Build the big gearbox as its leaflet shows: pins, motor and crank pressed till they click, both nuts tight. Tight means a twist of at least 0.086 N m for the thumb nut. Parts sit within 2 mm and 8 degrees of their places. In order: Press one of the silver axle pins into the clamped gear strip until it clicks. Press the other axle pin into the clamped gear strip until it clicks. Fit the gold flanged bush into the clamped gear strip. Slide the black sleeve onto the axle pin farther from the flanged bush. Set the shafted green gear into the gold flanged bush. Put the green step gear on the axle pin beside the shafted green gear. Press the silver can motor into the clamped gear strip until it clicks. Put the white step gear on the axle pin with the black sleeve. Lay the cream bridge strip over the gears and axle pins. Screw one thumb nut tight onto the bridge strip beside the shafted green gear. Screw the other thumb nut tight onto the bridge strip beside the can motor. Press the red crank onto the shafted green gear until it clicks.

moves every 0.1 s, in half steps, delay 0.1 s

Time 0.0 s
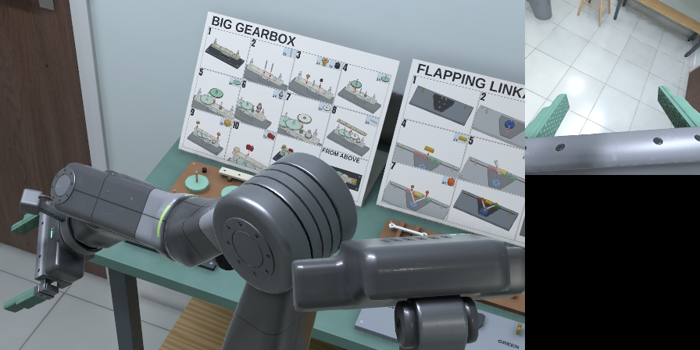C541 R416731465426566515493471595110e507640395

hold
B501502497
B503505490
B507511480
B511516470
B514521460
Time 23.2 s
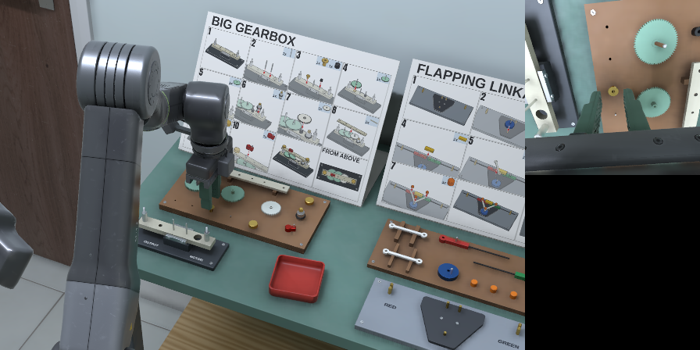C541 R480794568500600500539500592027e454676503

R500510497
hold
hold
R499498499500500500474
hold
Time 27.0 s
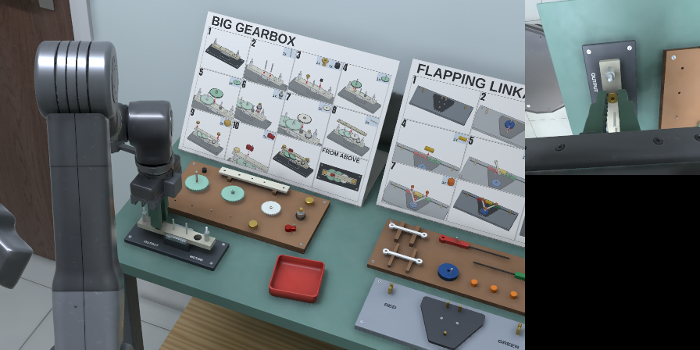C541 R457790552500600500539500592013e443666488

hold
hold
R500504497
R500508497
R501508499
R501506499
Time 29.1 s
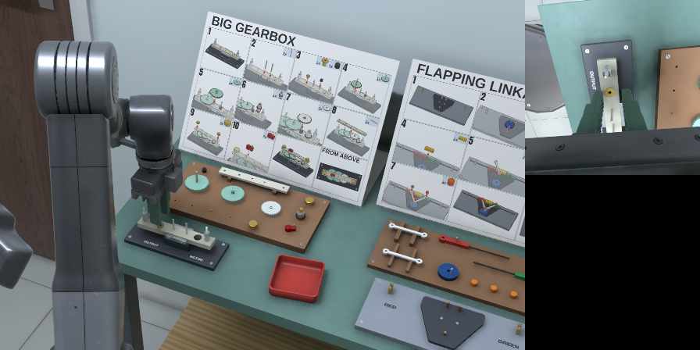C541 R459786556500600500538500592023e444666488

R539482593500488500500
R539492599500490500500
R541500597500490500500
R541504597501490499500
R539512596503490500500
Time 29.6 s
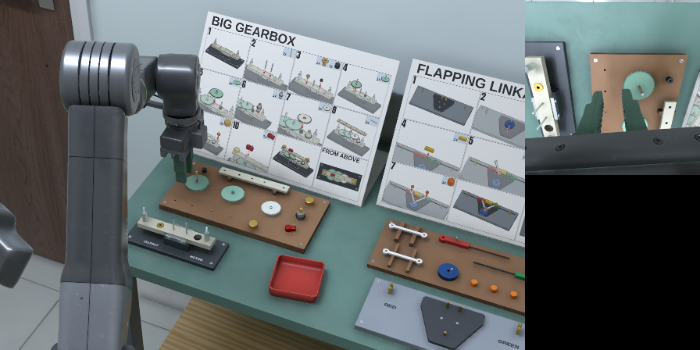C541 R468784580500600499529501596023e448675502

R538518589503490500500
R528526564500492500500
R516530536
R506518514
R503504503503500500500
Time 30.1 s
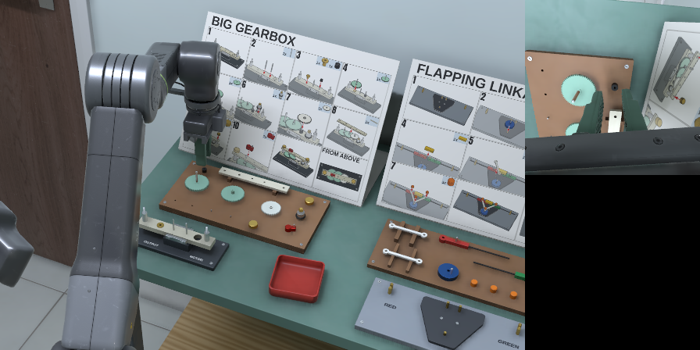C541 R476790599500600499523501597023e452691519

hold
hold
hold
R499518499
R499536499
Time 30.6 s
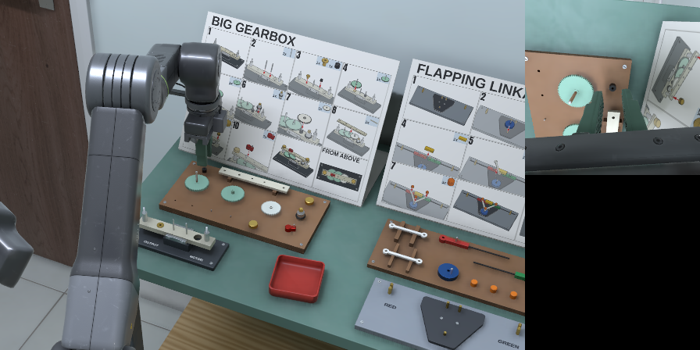C541 R476792599500600500523500597023e452691519

R499536499
R500522497
R500510497
hold
hold
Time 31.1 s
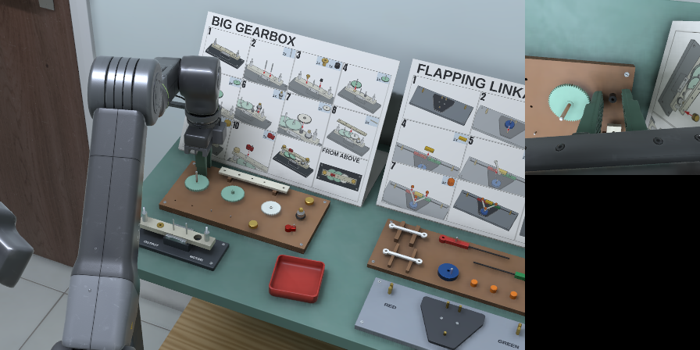C541 R476798599500600500523500597023e452693521

R501498499500500500478
hold
hold
hold
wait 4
R500480497
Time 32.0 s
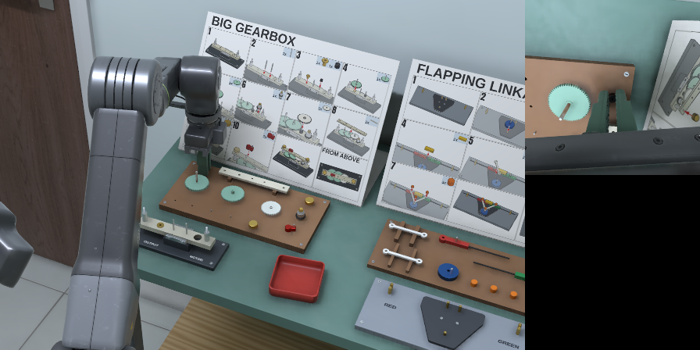C541 R476798599500600500523500597008e452693521

R498462490
R496448469500502500500
R493444442500504500500
R493452422500508500500
R491466413500508500500
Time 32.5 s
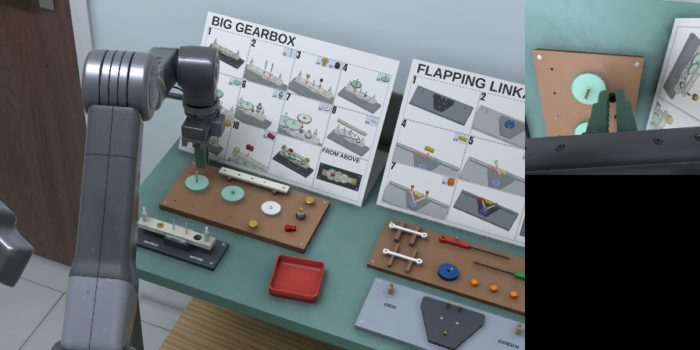C541 R475786590500600500525500597008e451681510

R491476407500508500500
R491482404500510500500
R489488403499510499500
R488494404497508500500
R489498406499508501500
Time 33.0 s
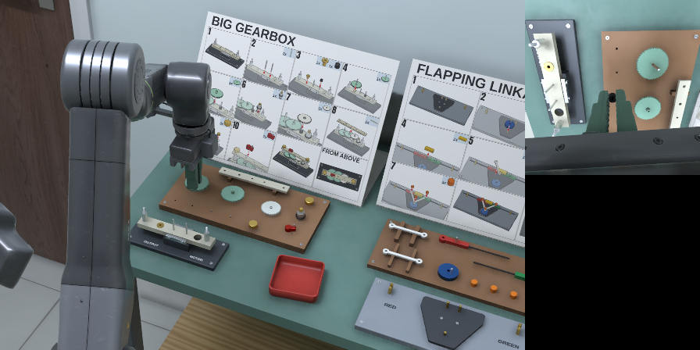C541 R472782564500600500534499594008e449667490

R492502411500508500500
R494508432500506500500
R495512458500504500500
R496508480
R498502493
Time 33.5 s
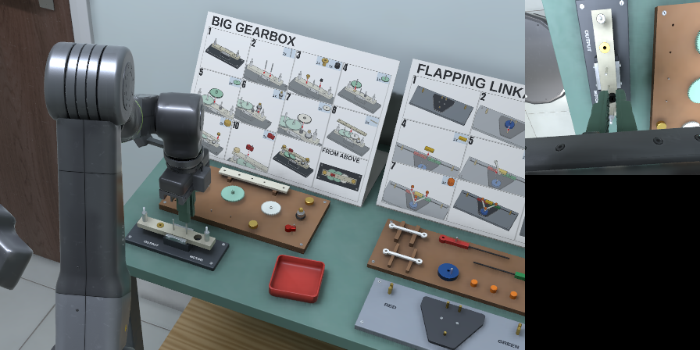C541 R470784546500600500539500592008e448662481

hold
hold
hold
R500502500
R500506500
R499508499
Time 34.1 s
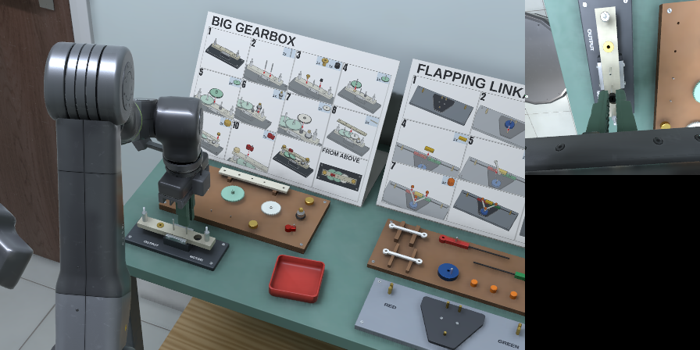C541 R470784546500600500539500592008e448663482

R500508497
hold
hold
hold
R499510499
R499520499
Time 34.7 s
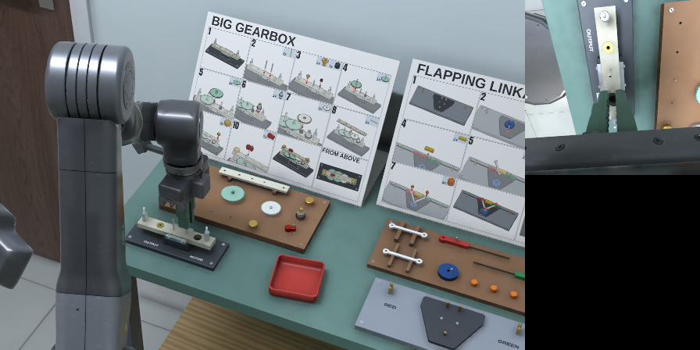C541 R470786546500600501539499592008e448663483

R500524497
R500522497
R501516499
R500508500
hold
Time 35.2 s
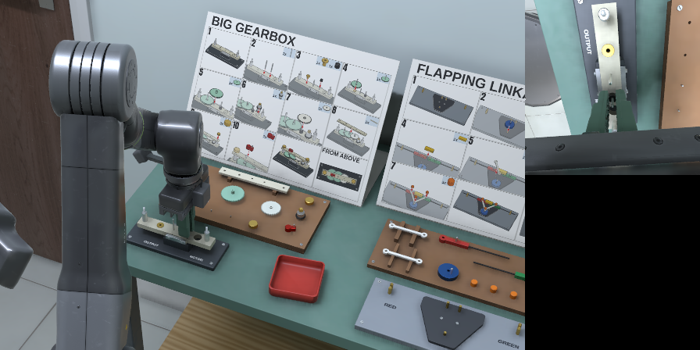C541 R470792546500600500539500592009e449665486

hold
R500500497
hold
R500500497500500500510
hold
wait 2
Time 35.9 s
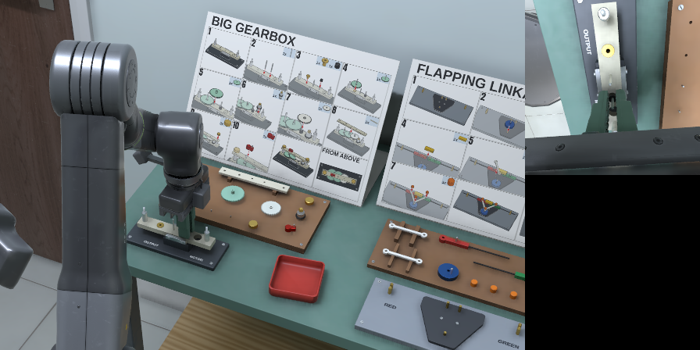C541 R470792546500600500539500592018e449665486

hold
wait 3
R500478500
R500456500
R502430504
R502416515
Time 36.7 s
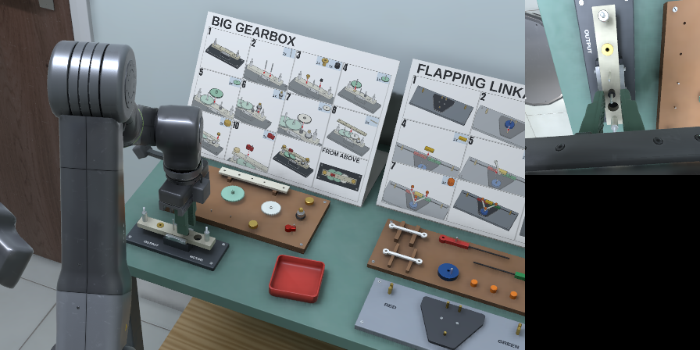C541 R470785547500600500539500592019e448662481

R503422544
R504442572
R505466589
R507486596
R505506597
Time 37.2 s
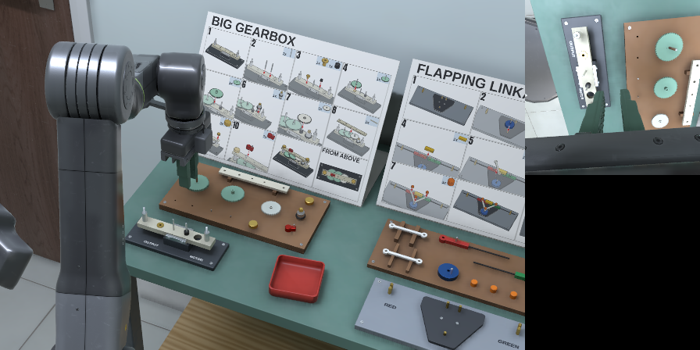C541 R471769564500600500539500592019e449666488

R507524593
R506546579500500500500
R504562561
R501560534
R500546511
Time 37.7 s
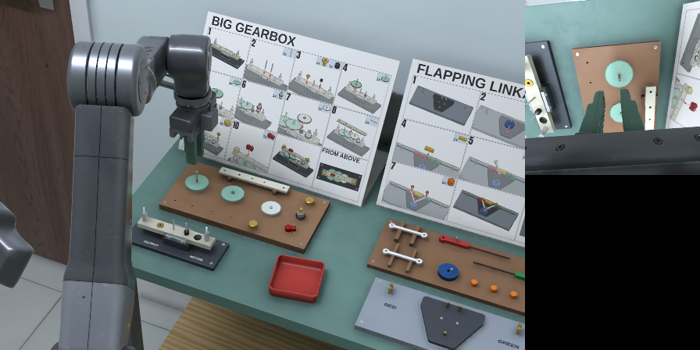C541 R472781586500600499539501592019e450679508

R501524499
hold
hold
hold
hold
R501518499
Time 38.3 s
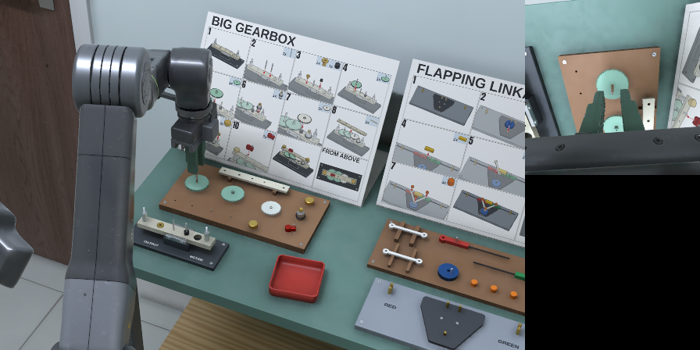C541 R472786587500600500539500592019e450681509

R501536499
R499534499
R499520499
R500510497
hold
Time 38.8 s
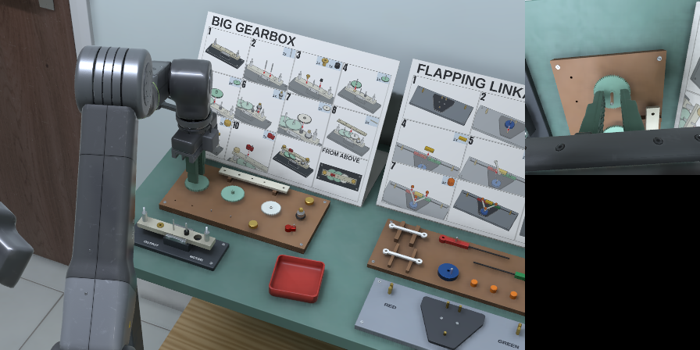C541 R472793587500600500539500592019e450683512

R500500497
R501498499500500500481
hold
hold
hold
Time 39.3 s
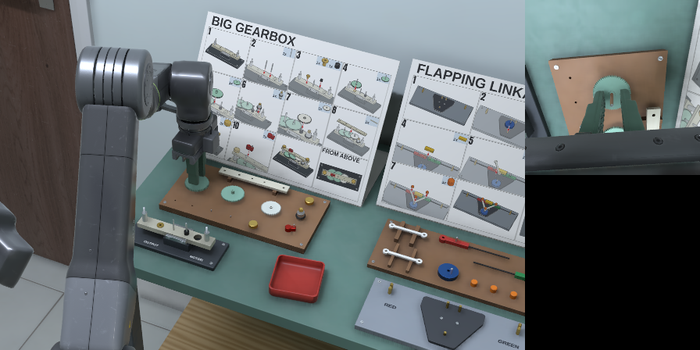C541 R473793587500600500539500592019e450683512

hold
hold
hold
hold
R499478499
R497456492
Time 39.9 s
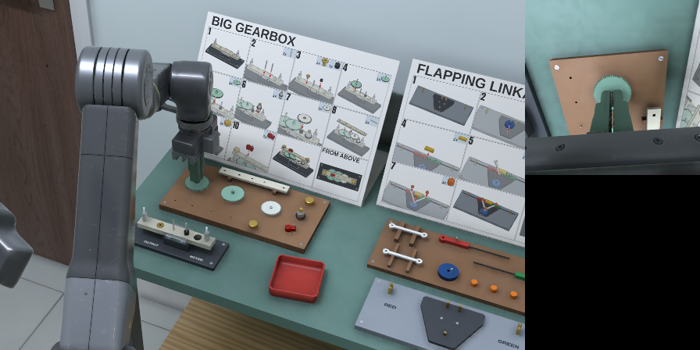C541 R472791587500600499539500592003e450683511

R483444462
R472450430
R462464411
R458480404
R458492401
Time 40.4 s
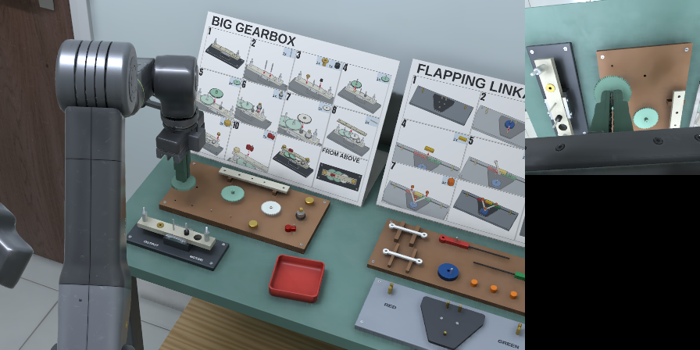C541 R464781568500600500539500592003e446669494

R459500405
R469508428
R481512453
R491510478
hold
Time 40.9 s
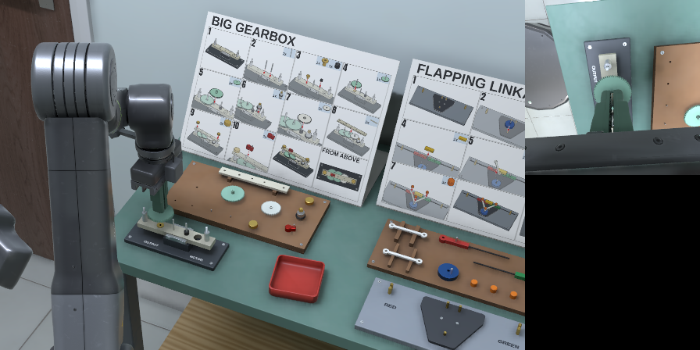C541 R457782552500600500539500592003e443663483

hold
hold
hold
R500502497
R500508497
R500508497
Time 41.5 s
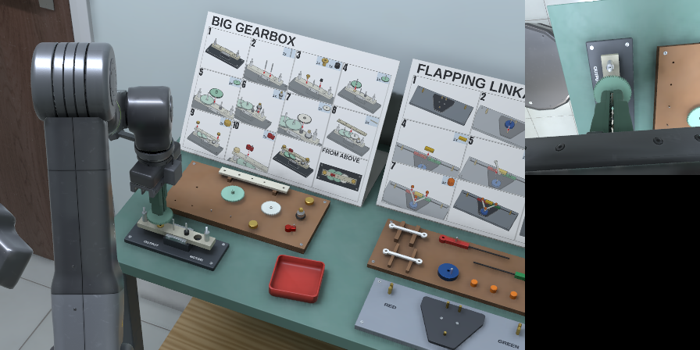C541 R457784552500600500539500592003e443664484

R501506499
hold
hold
hold
hold
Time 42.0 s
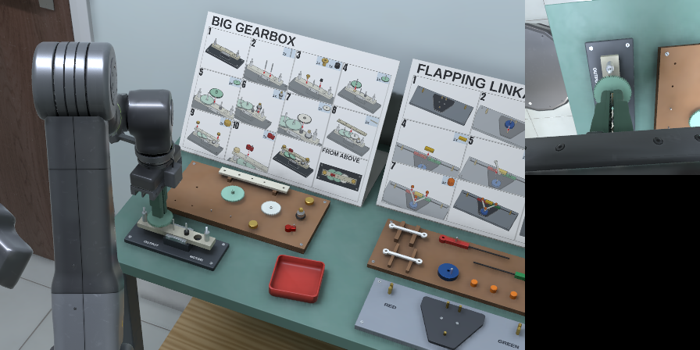C541 R457785552500600500539500592003e443664484

R500510497
R500522497
R500518500
R500508500
R500502497
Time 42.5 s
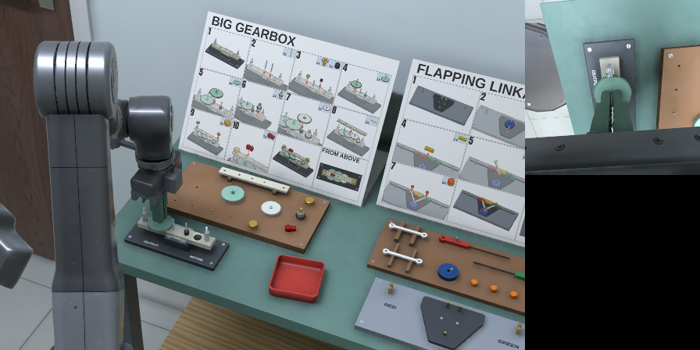C541 R457788552500600500539500592003e443665486

hold
hold
hold
R501498499501500501518
hold
hold
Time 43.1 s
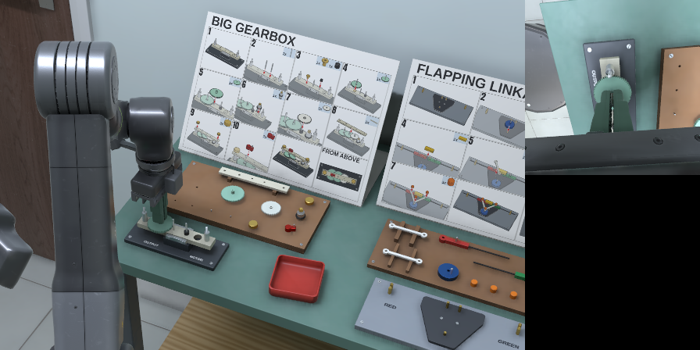C541 R457788552500600500539500592013e443665486

hold
hold
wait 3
R499480499
R503458500
R514438508
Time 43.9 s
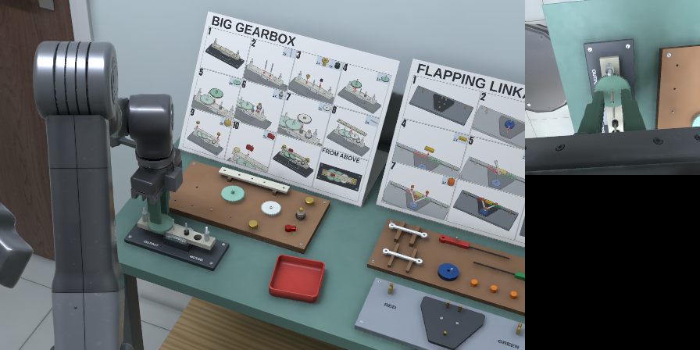C541 R457785552500600500539500592021e443664485

R529430521
R550444538
R567466551
R576484556
R577496558
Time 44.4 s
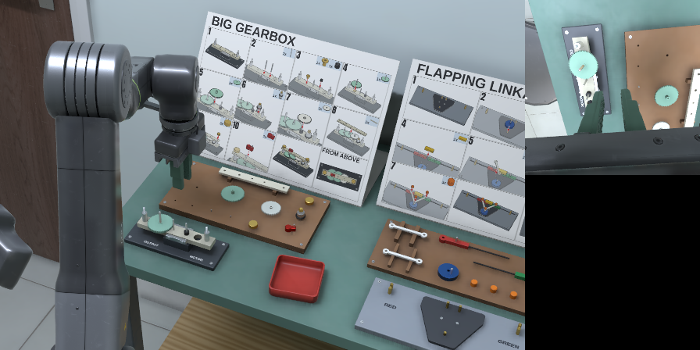C541 R472772563499600500539500592021e449665487

R576510559
R573524557
R561544546
R547558535
R525556517
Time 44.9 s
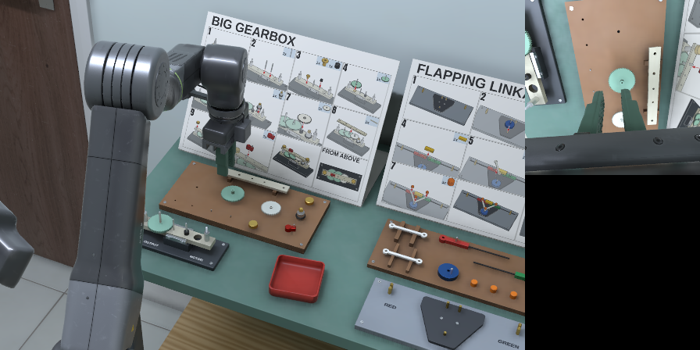C541 R489779577499600500539501592021e457674500

R507544504
R499524499
hold
hold
hold
hold
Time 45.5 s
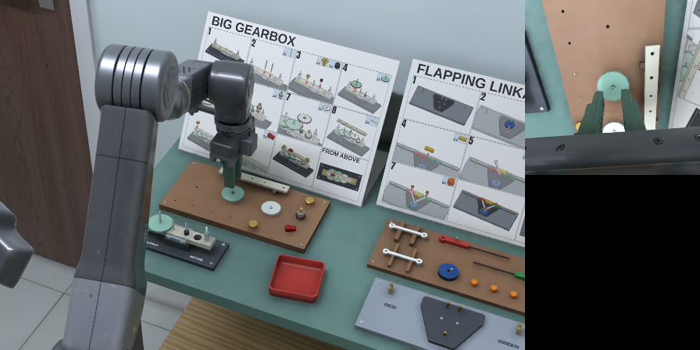C541 R491787578499600500539500592021e459679506

R500518500
R500536500
R500536497499502499500
R500520497
R499508499
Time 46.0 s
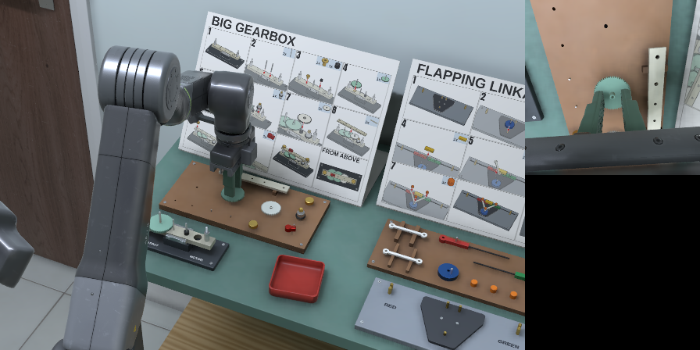C541 R491794579500600500540500592021e460682509

R499504499
hold
hold
R501498499500500500480
hold
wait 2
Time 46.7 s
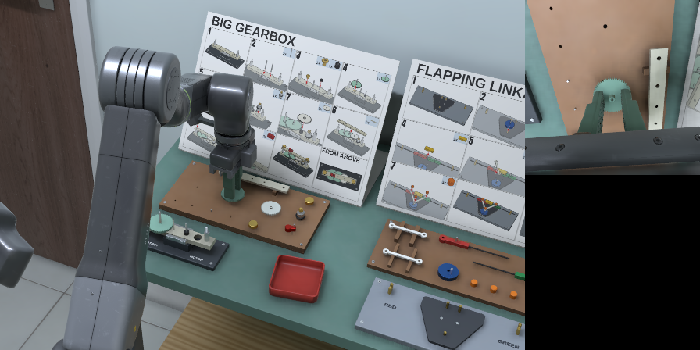C541 R491795579500600500540500592019e460682510

hold
hold
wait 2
R500480497
R495462493
R482446478
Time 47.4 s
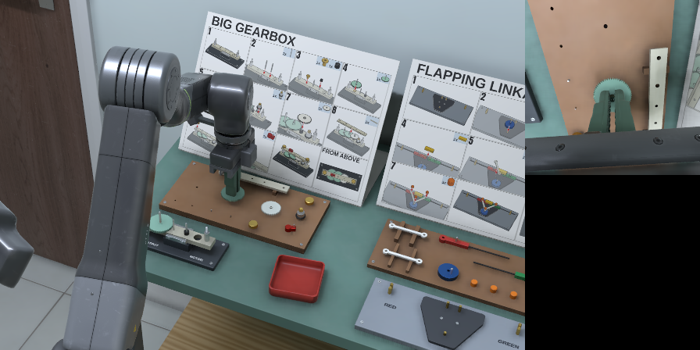C541 R491792579500600500540500592006e459680508

R466440463
R451448447
R442464436
R438476432
R438484432
